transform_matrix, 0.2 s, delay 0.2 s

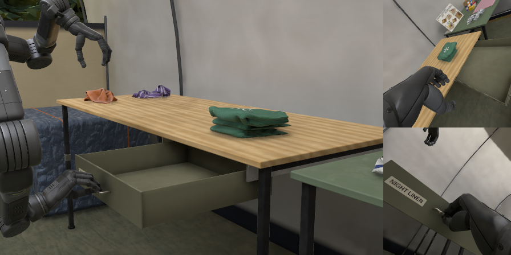R 290 -241 686, 94 -1 -34, 34 1 94, 0, tips 15 44 123, 21 51 125, 4 48 123, -13 52 122, -28 56 109. L 415 42 1019, 7 -4 -100, -84 53 -9, 50, tips 15 -14 124, 21 -79 125, 4 -80 125, -13 -80 122, -27 -82 109. Base. Camera -121 -1343 1062, 55 82 -18, 83 -55 0
right matrix: 0.009 0.338 0.941 0.290 1.000 0.009 -0.013 -0.241 -0.013 0.941 -0.338 0.686; gripper: 0.000; thumb: 0.015 0.044 0.123; index: 0.021 0.051 0.125; middle: 0.004 0.048 0.123; ring: -0.013 0.052 0.122; little: -0.028 0.056 0.109
left matrix: -0.532 -0.844 0.074 0.415 -0.847 0.530 -0.044 0.042 -0.002 -0.086 -0.996 1.019; gripper: 0.050; thumb: 0.015 -0.014 0.124; index: 0.021 -0.079 0.125; middle: 0.004 -0.080 0.125; ring: -0.013 -0.080 0.122; little: -0.027 -0.082 0.109
base: 0.000 0.000 0.000

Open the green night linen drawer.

right matrix: 0.006 0.340 0.940 0.275 1.000 -0.004 -0.005 -0.239 0.002 0.940 -0.340 0.686; thumb: 0.021 0.082 0.099; index: 0.019 0.030 0.113; middle: 0.005 0.041 0.119; ring: -0.012 0.046 0.119; little: -0.027 0.052 0.108
left matrix: -0.532 -0.844 0.074 0.415 -0.847 0.530 -0.044 0.042 -0.002 -0.085 -0.996 1.019; index: 0.021 -0.080 0.125; ring: -0.012 -0.080 0.121
